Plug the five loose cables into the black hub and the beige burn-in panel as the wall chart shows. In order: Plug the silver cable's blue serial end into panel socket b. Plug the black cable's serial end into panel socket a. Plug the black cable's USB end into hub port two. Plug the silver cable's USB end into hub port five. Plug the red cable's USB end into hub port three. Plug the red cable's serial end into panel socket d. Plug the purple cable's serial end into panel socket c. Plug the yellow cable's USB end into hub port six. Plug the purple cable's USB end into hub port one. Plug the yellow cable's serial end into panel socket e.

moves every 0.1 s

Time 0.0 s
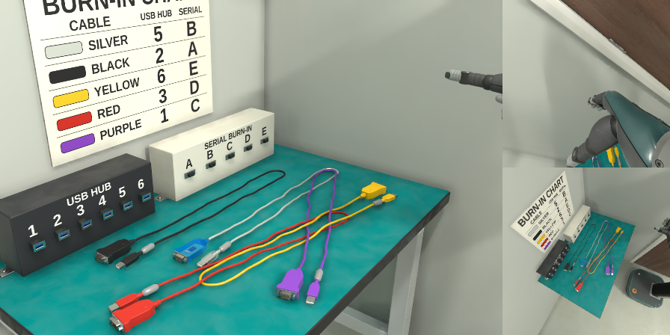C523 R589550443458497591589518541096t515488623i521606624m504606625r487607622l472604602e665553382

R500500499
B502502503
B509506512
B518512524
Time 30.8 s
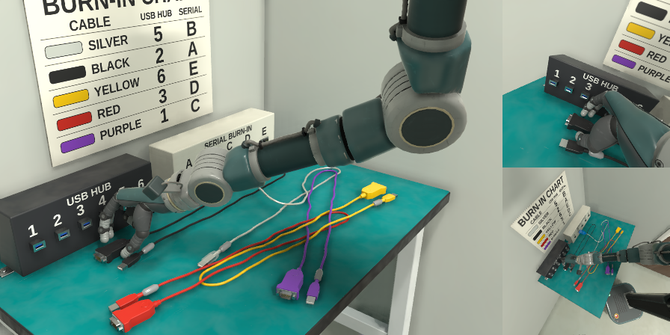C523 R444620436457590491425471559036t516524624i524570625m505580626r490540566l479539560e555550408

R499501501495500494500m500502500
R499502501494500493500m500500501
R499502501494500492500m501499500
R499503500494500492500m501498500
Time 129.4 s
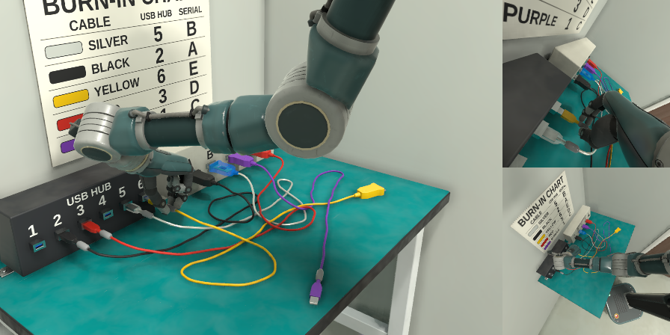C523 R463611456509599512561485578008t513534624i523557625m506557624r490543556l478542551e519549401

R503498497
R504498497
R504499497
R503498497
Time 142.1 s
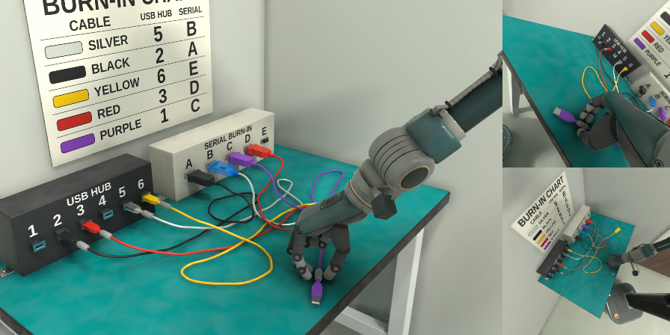C523 R527621418500600500403500524018t515531624i524563625m507565625r490540566l478539559e609515411

Rt500495501i500502500
Rt500495501
Rt500494501
hold
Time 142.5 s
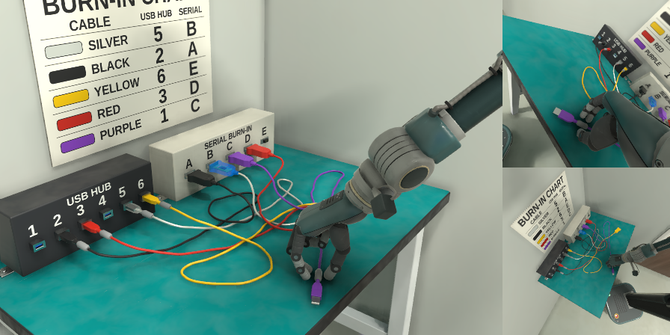C523 R527621418500600500403500524019t515530624i524565625m507565625r490540566l478539559e609515411

Rt500496501m500499500
Rt500502500i500496500m500495500
Rt500503500
Rt500503500i500496500m500495500
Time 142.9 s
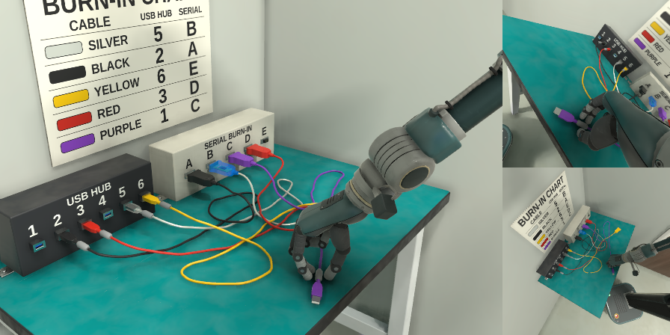C523 R527621418500600500403500524015t515531624i524562625m507560625r490540566l478539559e609515411

Rt500503500i500495500m500495500
Rt500504500i500495500m500495500
Rt500499500i500495500m499500500
Ri500495500m500501500
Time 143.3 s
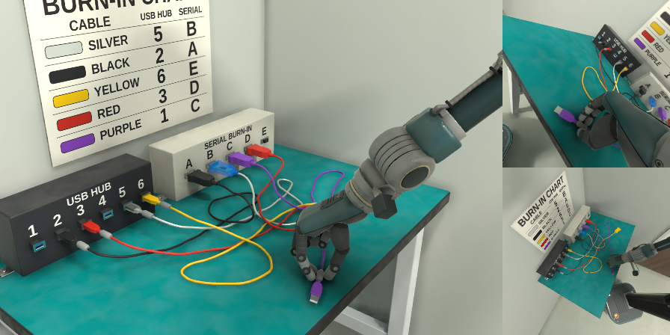C523 R527621418500600500403500524011t515531625i524558626m506558626r490540566l478539559e609515411

Rt500505499i499498499m500497499
Rt501513497i499497498m500493498r500500498l501500498
Rt502519494i499494497m499491496r500500497
Rt502519494i499493497r500500497l501500497
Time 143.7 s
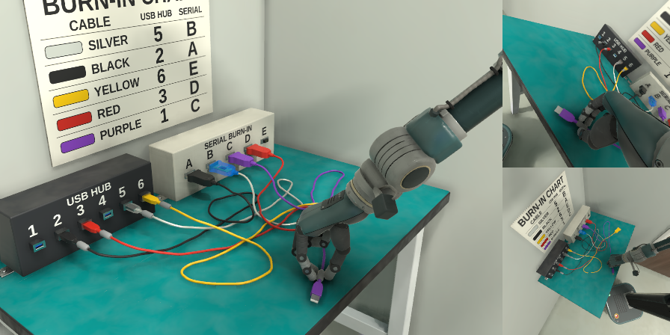C523 R528621418500600500403500524009t515533624i524557625m506556625r490540564l479539558e609515411

Rt502518494r500500497
R498497499r500500497l501500498
R498491499r500500497l500500498
R493484499500505501500r500500497l500500498
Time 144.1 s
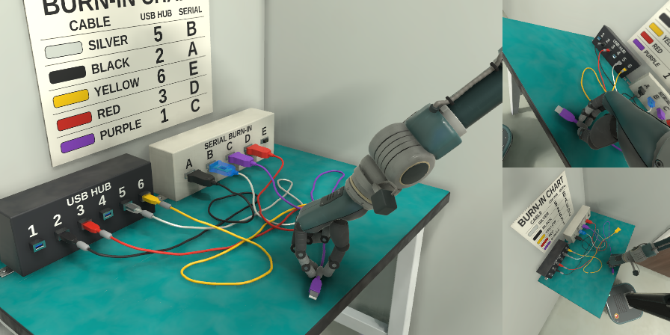C523 R527619418500600500403500525008t515533624i524557625m506556625r490540560l479539555e610514412

R485479497500510501500
R473477494500518501500r500501497l500501498e501514479
R462478493500525501500e494530465
R456479493500528501500e484541457
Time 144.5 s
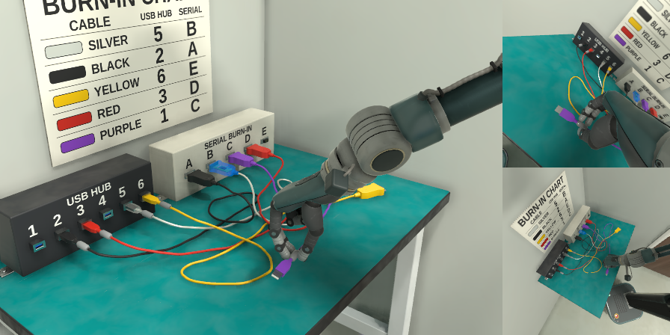C523 R515610417498600500414498552008t515533624i524557625m506556625r490541557l479540553e610520402

R454480493500529501500t501517494r499501499l500501498e474542467
R453485493500529501500e464542482
R451491494500529501500e454542491
R450496494500529501500i498492497r500502499l500501500e444542496
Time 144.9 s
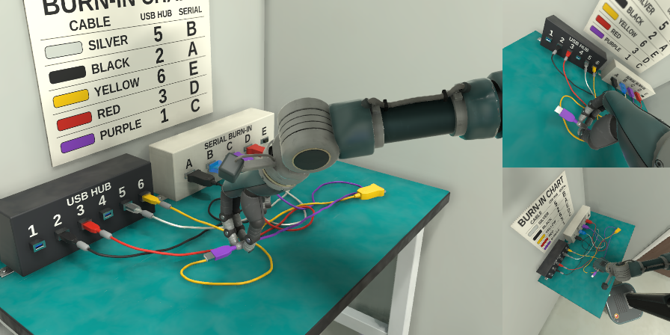C523 R497604415497600500439498579008t515533624i524557625m506557625r490541557l478541551e596538392

R449499493500530501500e436538500
R448500492500530501500e430533503
R447500492500529501500e426527505
R448501493500529501500e423520505
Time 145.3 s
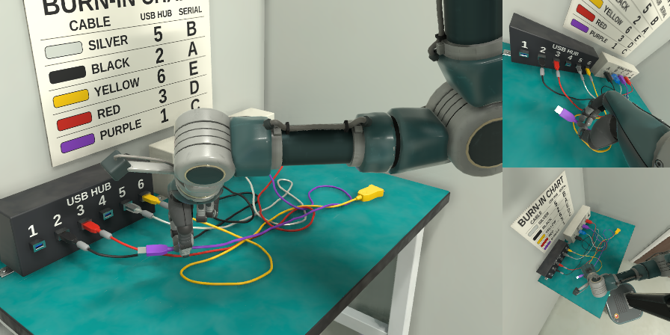C523 R473604411495600502484497599008t515533624i523557625m506557625r490543556l478542551e567552393

R449501493500529501500e421512503
R449500493500529501500e421504498
R449500493499530501500e422499485
R451501493499530501500
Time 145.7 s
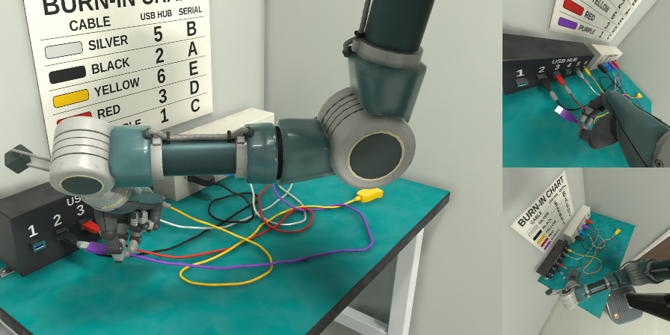C523 R451605409494600504527498596008t515533624i523557625m506557625r490543556l478542551e534555391

R453503494499529501500
R459509497500526502500
R467515502500524502500
R479514504500517501500
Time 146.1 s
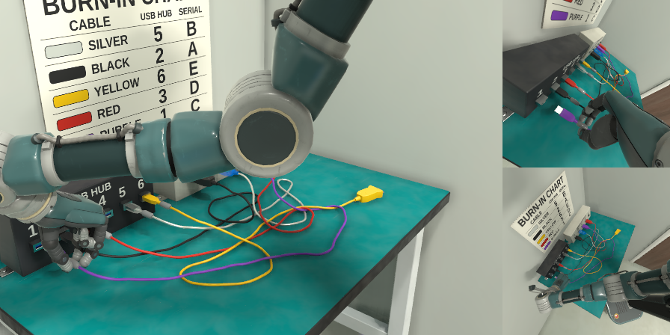C523 R434610409494600506560499580008t515533624i523557625m506557625r490543556l478542551e506547381

R489506504499508500500
R496501502
R500499501500500501500
hold
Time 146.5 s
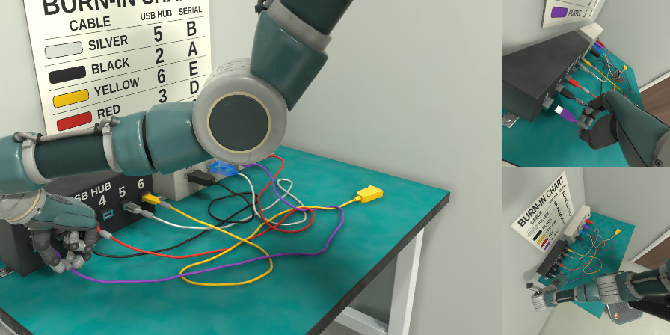C523 R432611410494600505563500578008t515533624i523557625m506557625r490543556l478542551e499543381

hold
hold
Rm500491496
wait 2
R502499499
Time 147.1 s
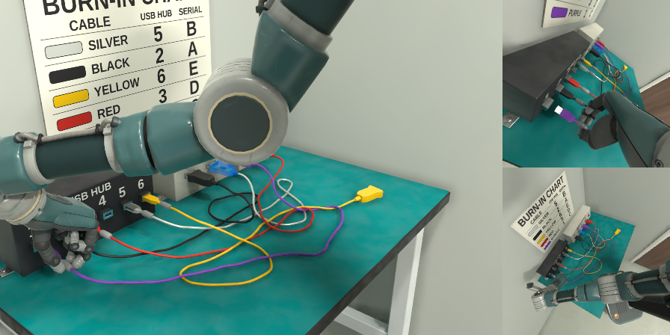C523 R432611410494600505563500578008t515533624i523557625m506557625r490543556l478542551e500543381

hold
R502499499
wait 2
R501499501498500501500
R500500502495499504500
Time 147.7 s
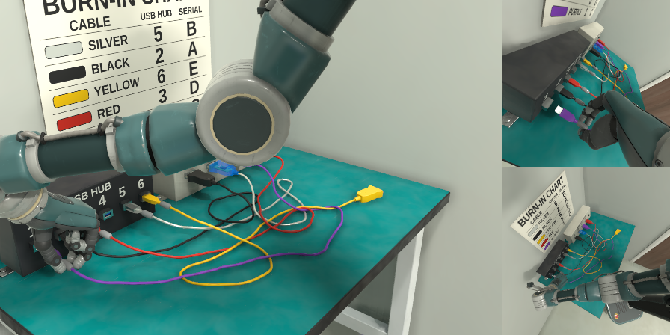C523 R432611410493600503563502578008t515533624i523557625m506557625r490543556l478542551e500544381

R500500504492498507500
R502501505489497509500
R502500505489496509500
R502500504491497507500
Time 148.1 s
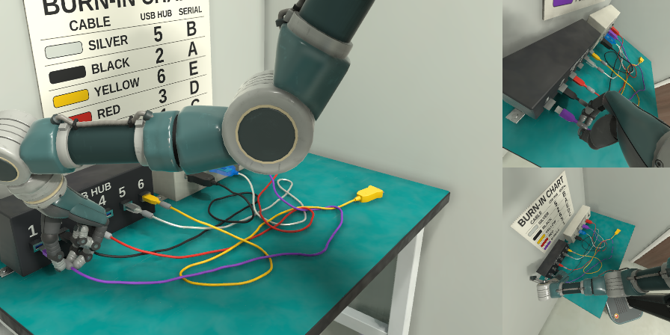C523 R431611412483598490559519579008t515533624i523557625m506557625r490543556l478542551e507547384

R500500502495499504500
R499500501
hold
hold
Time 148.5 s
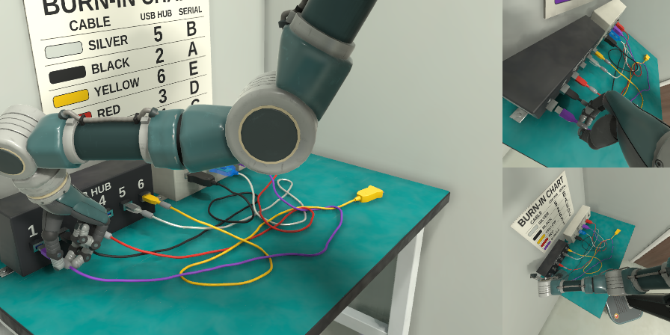C523 R431612413480597485557524578008t515533624i523557625m506557625r490543556l478542551e508548385

hold
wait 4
R500499499499500501500t501516495i499493498m499490495
R499500499
R500500500
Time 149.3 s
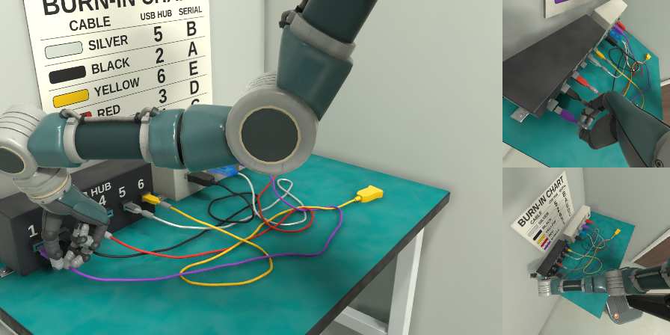C523 R431612412479596484557525578008t515533624i524557625m506557625r490543556l478542551e508548385

R500499501
R499499501
R499499501
R499499501
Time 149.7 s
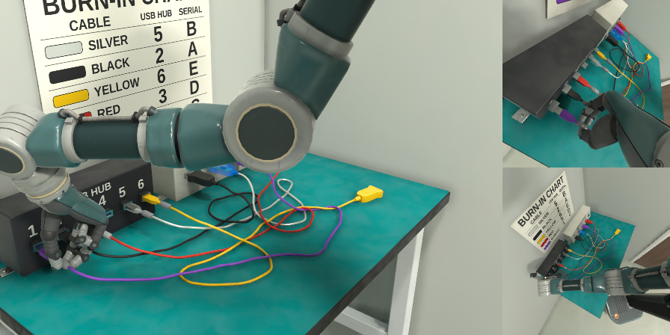C523 R430612413479596484557525578008t514533624i524557625m506556625r490543556l478542551e507547385

R498499501
R497499502t502518494i498492497m500491496
R496498503
R496498503
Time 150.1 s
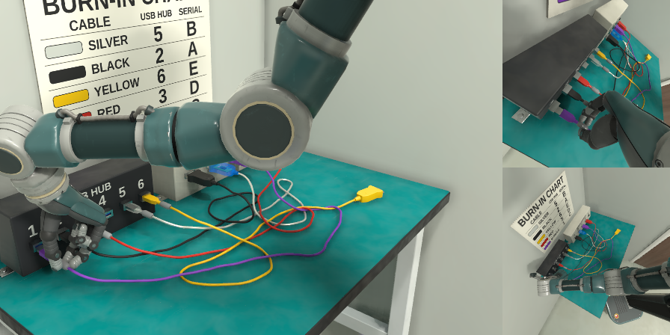C523 R430612413480597484557525578008t513533624i523556625m507556625r490543556l478542551e506547385

hold
hold
hold
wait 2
R500497500
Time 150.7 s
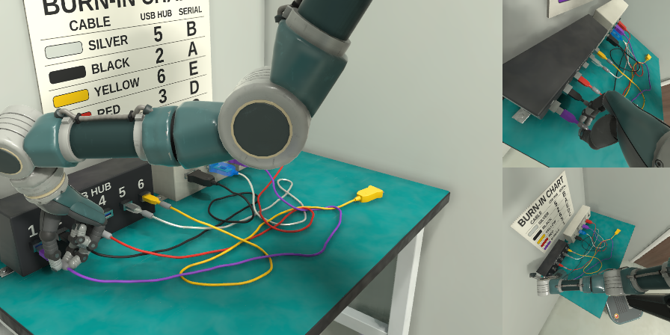C523 R429612413480597484557525578008t513533624i523556625m507556625r490543556l478542551e506547385

R503497498
R504498498
R503499497
R503498498
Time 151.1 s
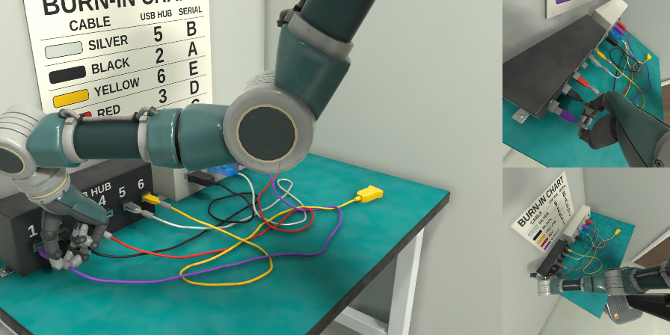C523 R430612413479596484557525578008t514533624i523556625m507556625r490543556l478542551e508548385

hold
R502498500
R501499500
R500499501
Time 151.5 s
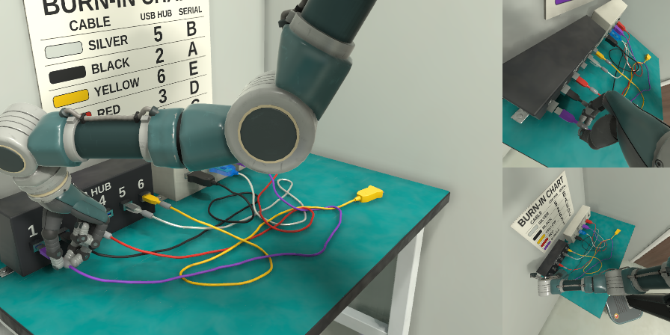C523 R430611413479596484557525578008t514533624i523556625m507556625r490543556l478542551e508548385

R499499501
R498499501
R498499501
R498499501
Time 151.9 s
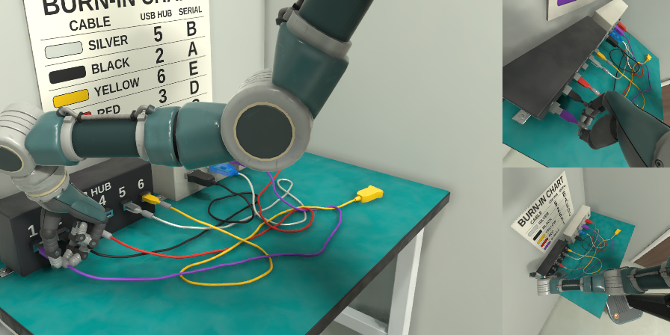C523 R430612414479596484557525578008t514533624i523556625m507556625r490543556l478542551e507547385

R497498502
hold
hold
hold
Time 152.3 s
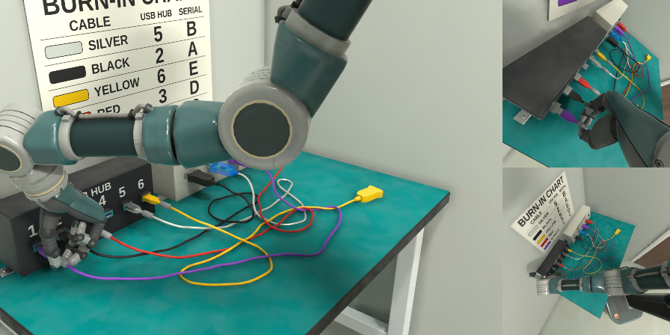C523 R429611414479597484557525578008t514533624i523556625m507556625r490543556l478542551e506547385

R496497503498500498500t504526490i498488495m498488494
R494494504496500495500t505530487i498486494m498486493
R493494504t505531487
R494496504m500485492
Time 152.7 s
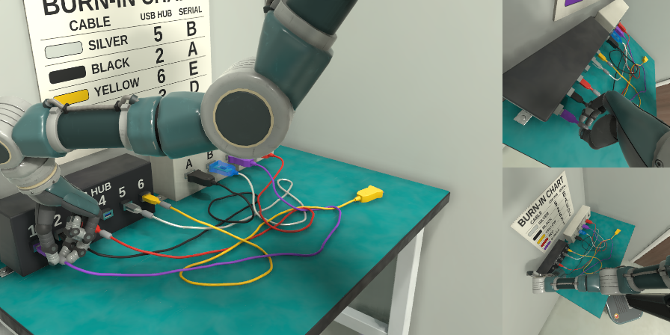C523 R428611415485597480559525577007t513534624i523556625m505556625r490543556l478542551e502544387

R494496504i498485494
R492496505
R491497506
R491497505
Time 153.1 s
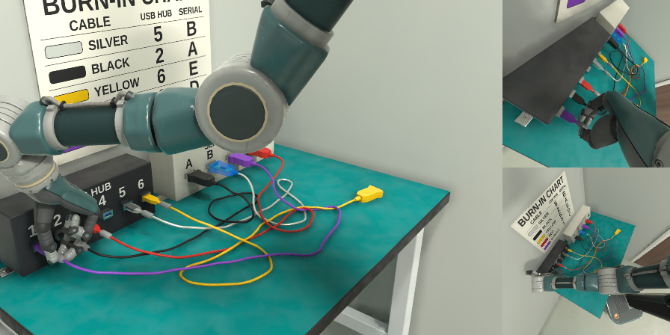C523 R427611415485597480559525577007t513534624i525556625m508556625r490543556l478542551e500543388

hold
hold
hold
R496497502t503516495i498493498m498492497
R498497500t501500500i500499500m500499500
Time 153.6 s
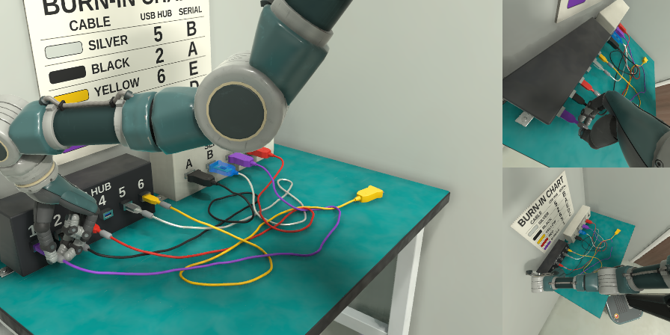C523 R427610415485597480559525577008t513533624i525556625m508556625r490543556l478542551e500543388

R500498498t500499500i500501500m500501500
R501498497t500499499i500501499m501502499
R501498496t501499499i500502499m500502499
R501497496t501498500i500502500m500502500
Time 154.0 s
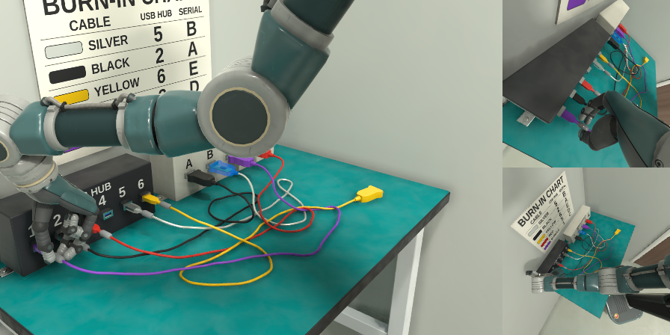C523 R427610415484597481559525577013t513531624i525559625m508559625r490543556l478542551e501544387

R502495496t501493500i500509500m500509500r500498503l501498502
R503493495t501489500i499515499m499516499r500497504l500499503
R507486494i498514499r500498507l501498505
R512481495501502500500t501494500i499507500m499508500l500499504e511506501
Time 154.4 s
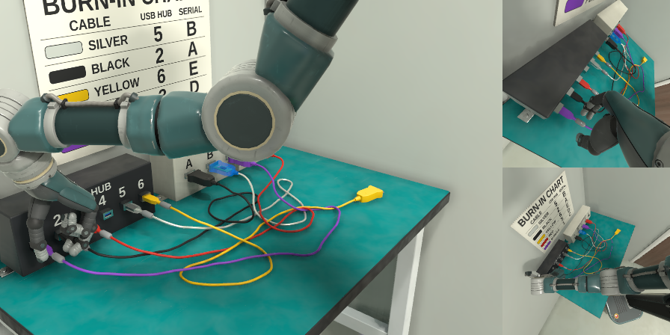C523 R428607413484597481558525577037t514521624i524573625m507573624r490540561l478540554e503545386

R523483504503507499500m499502501r500500504
R535488514506513499500m499499501l500500502
R544493521508518499500r500500502
R548497524510520498500l501500502
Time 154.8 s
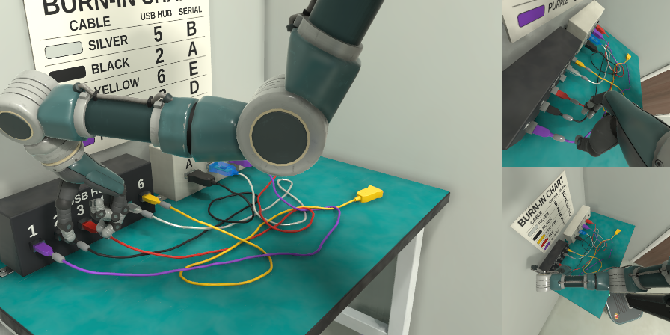C523 R441601419482598491571520568041t515519624i524575625m506575625r490540565l478540558e513550386

R548498526510521498500
R548498527510521498500
R548498527510522498500
R548498526510522498500e522505505
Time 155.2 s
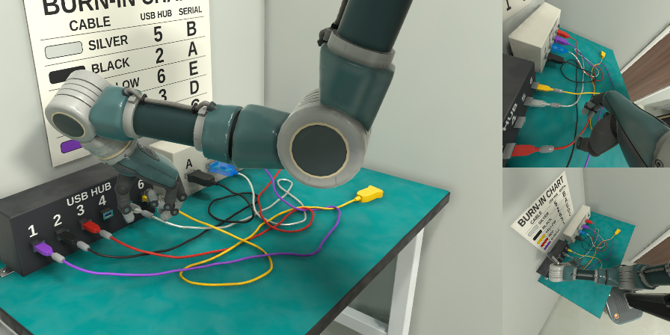C523 R461601431485598510589509544041t515519624i524575625m506574625r490540566l479540559e524553387

R548498526510521498500l500499501e521504506
R548498527511521498500e520503506
R548499527511521498500
R547498527510521498500
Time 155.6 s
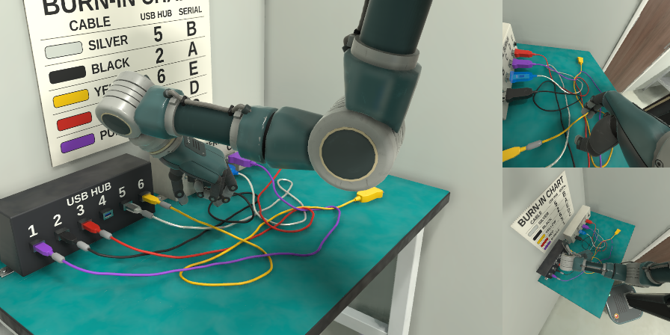C523 R482600443493596529599503515041t515519624i524575625m506574625r490540566l479539560e533555388

R547498526509521498500
R547498527508521498500
R547498528505521499500e505500506
R547498529501521500500e500499507
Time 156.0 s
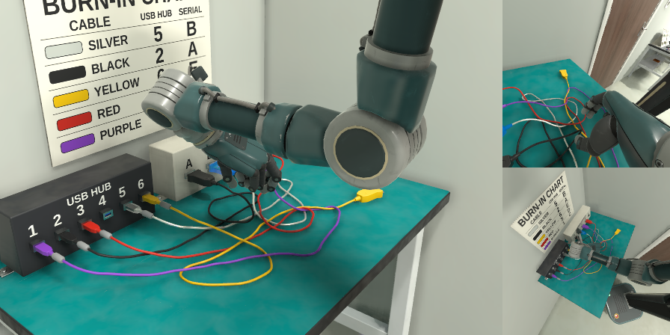C523 R502600456506592539599500485041t515519624i524575625m506574625r490540566l479539560e538555390

R547498528499520501500e497498509
R547497529498520501500e496497514
R548497529498521501500e495496519
R547497529498521501500e493494523
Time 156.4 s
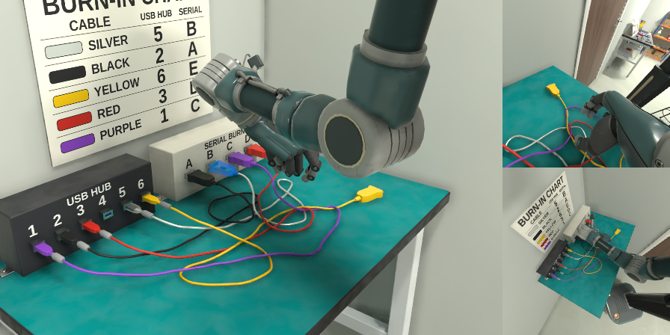C523 R520599467514593534591501459041t515519624i524575625m506574625r490540566l479539560e537554395

R547497529498520501500e488492525
R547497529498520501500e482489528
R547497529498521501500e479485534
R546497528498520501500e482481540
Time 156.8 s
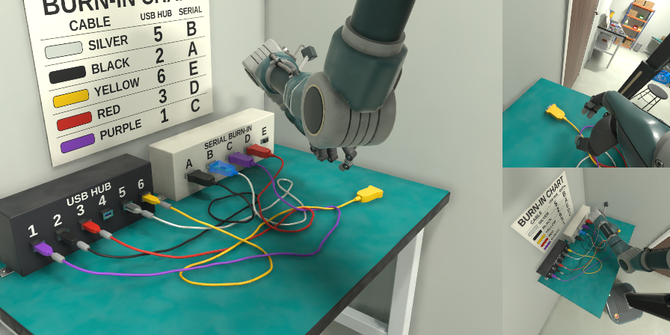C523 R540599479521594525575500434041t515519624i524575625m506574625r490540566l479539560e530550407

R538498523499516501500e489481538
R527498516499511500500e494483530
R514498508500506500500
R505498501
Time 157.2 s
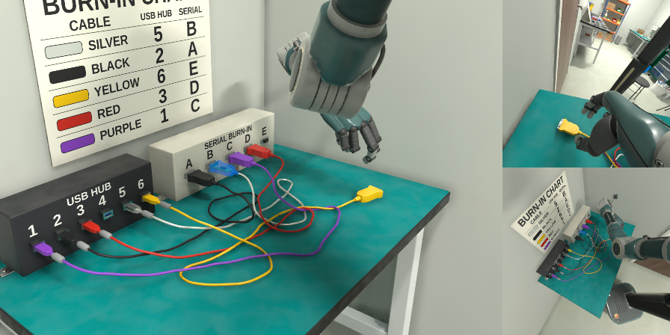C523 R555598489525595518559500419041t515519624i524575625m506574625r490540566l479539560e527544419

hold
R500499499
hold
hold
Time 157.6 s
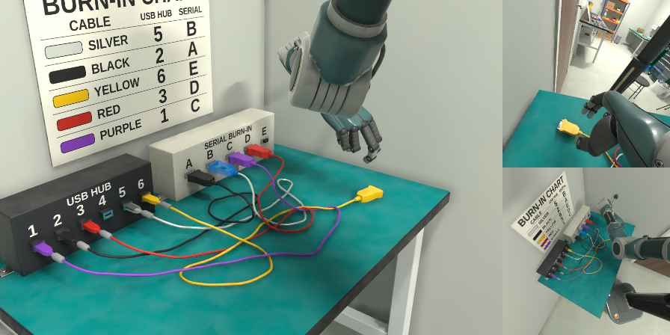C523 R555598488525595518559500419041t515519624i524575625m506574625r490540566l479539560e527544419

R501504499e500503503
R501512499e500512503
R500520498e500519503
R500523499e500520504
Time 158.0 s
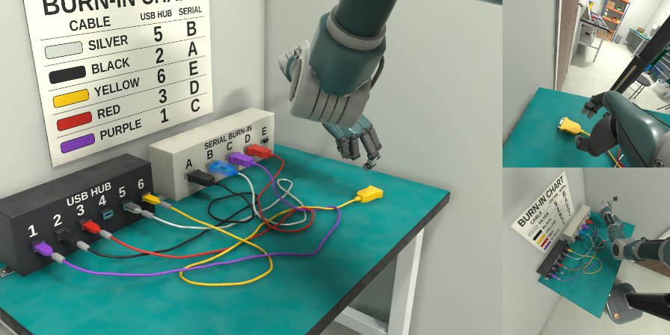C523 R555603488525595518559500419041t515519624i524575625m506574625r490540566l479539560e527549419

R500522499e500519504
R500517499e500519503
R500508499e500511503
hold
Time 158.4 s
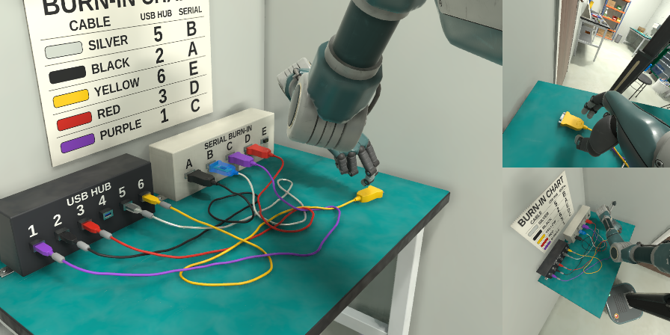C523 R555611489525595518559500419041t515519624i524575625m506574625r490540566l479539560e527556418

R501499499
hold
hold
R505504499t500501501m500498500e498498503
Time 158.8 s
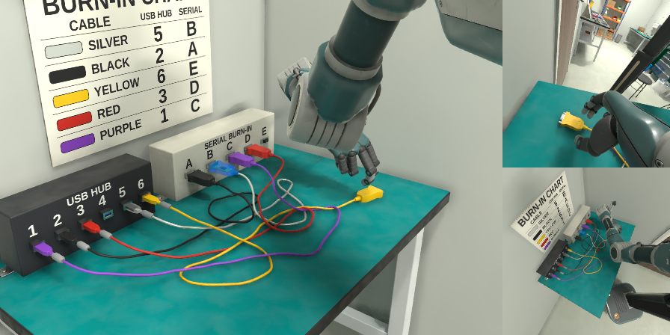C523 R555610489525595518559500419041t515519624i524575625m506574625r490540566l479539560e527556419

R511508499500499500500t501502500e497498503
R514513499500498500500t501510499i499495500m500495499r500500499l500501498
R515516499500498500500t500502500i500500501m500499500r500500501l500501500
R512516498t500507499i499497500m500497499r500500499l500500499
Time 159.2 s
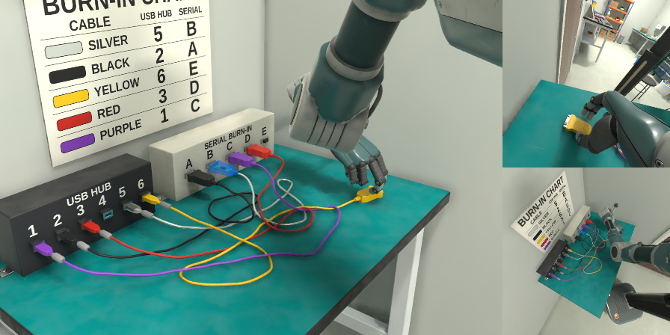C523 R561617489525595518561500421033t515524624i524573626m506571625r490540566l478539559e528556419

R506514498500499500500t500496500i500501500m500502500r500500501l501500501
R501511498
R500508499i500501500
Rt500498501
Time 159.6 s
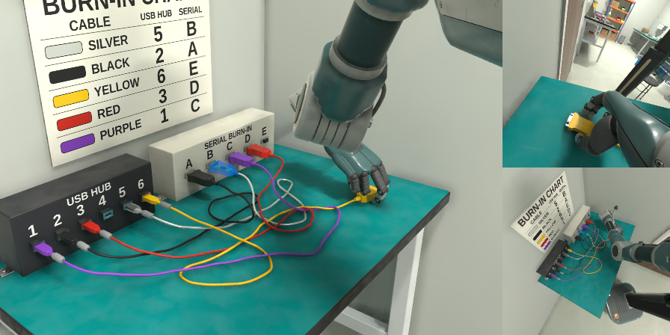C523 R561621488525595518561499421036t515521624i523573625m506572625r490540566l479539560e529556420

hold
Rm500501501
Rt500501500
Rt500504500i500497500m500499501
Rt500506500i500495500m500496501
R500501499t500506500
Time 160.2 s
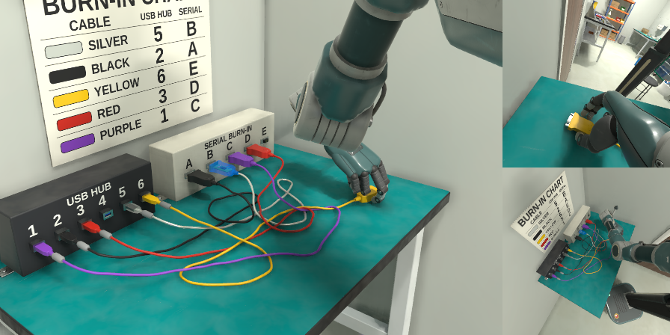C523 R561621488525595518561499421030t515525625i523569625m506571625r490540566l479539560e529556420

R500501499501500500500t500505500i500495500m500495500
Rt500500499i501500500m500495500
R500502499m500495500
Rt500502500i500498500m499500500
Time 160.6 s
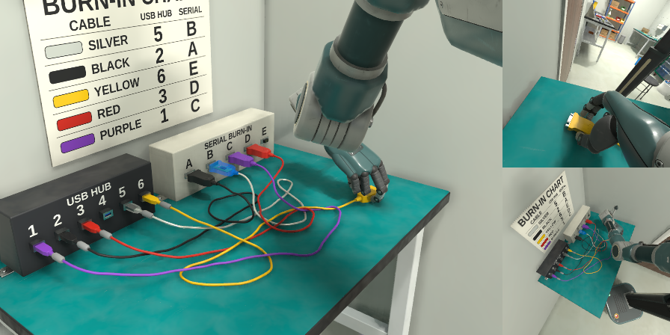C523 R561621488525595519561499421029t515524624i524569626m507567625r490540566l479539560e529556420

Rt501510498i499494499m499497499r500500499l500500499
Rt501518496i499491498m499494498r500500497l500500497
Rt502523493i499489497m500490497
Rt502521494r500500497l501500497
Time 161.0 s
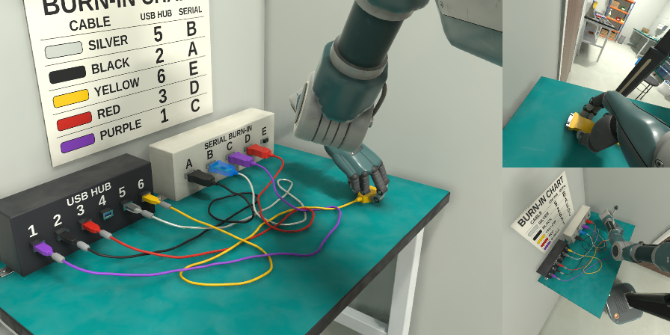C523 R561621488525595519561499421025t514527624i524568626m506567625r490540564l479539557e529556420

Rr500500497
Ri498489497r500500497l501500498
R500500499t503520494r500500497l500500498
R500495499
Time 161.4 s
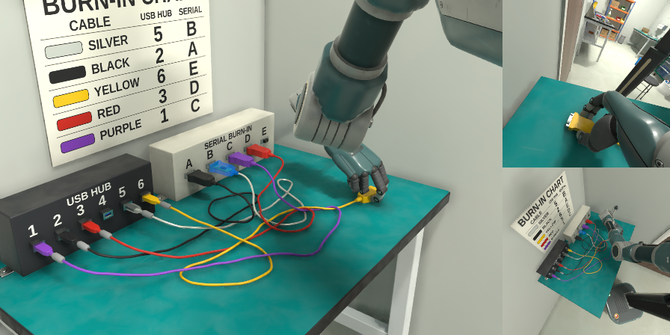C523 R561621488525595519561500421025t515527624i524568626m507567625r490540560l479540554e529556420

R499489500500499500500r500501497l500500498
R497481503500494500500t502514496i499492498m499494498l500501498
R493477507500488500500r500501498
R487476513500480500500l500501499
